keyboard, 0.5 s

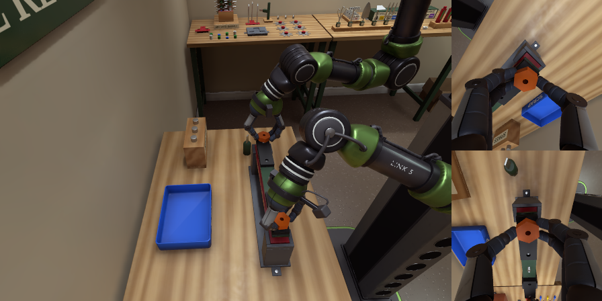R 99 502 584, 0 100 0, 100 0 8, 28, tips 0 -21 143, 12 23 146, -12 24 146. L 106 504 293, 0 100 0, -77 0 -64, 27, tips 0 21 143, 12 -24 146, -12 -23 146. Base. Camera 684, -2 69 72, 100 3 0

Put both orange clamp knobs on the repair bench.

R> r1 q1 x15 L> r2 q32 x15 thumb 0 0 1
